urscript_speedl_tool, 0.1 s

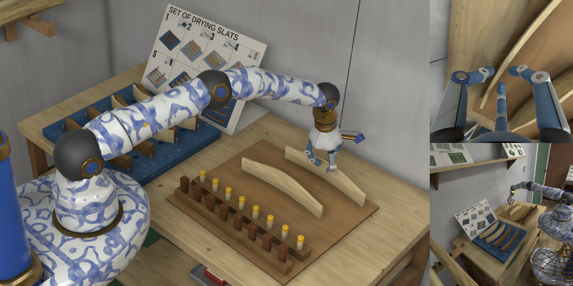R 332 1167 1462, 15 98 15, -73 21 -65, 30, tips 0 -23 147, 20 11 146, -20 12 147. Base. Camera 1240, 1 60 80, 100 -2 0

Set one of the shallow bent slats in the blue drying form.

speedl(in_tool([0.002, 0.006, 0.022, 0.00, 0.00, 0.00]), a=5)
rq_move(201)
set_thumb([0.000, 0.000, 0.000])
set_index([0.000, 0.000, 0.000])
set_middle([0.000, 0.000, 0.000])
set_base([0.000, 0.000, 0.00])
